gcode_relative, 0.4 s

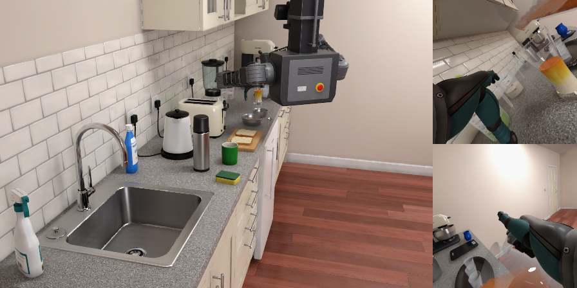R 722 -178 1185, 76 -18 -63, -3 -97 24, 0, tips 66 95 79, 22 46 62, 5 45 56, -12 43 49. L 746 45 1015, 52 12 -85, -86 3 -52, 96, tips 15 37 106, 21 -129 107, 4 -131 108, -12 -131 105. Base. Camera -2046 1153 1733, 89 -29 -35, -31 -95 0

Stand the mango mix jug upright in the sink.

T2 G91 G1 X0.0 Y0.0 Z0.0 A0.0 B0.0 C0.0 S95.4
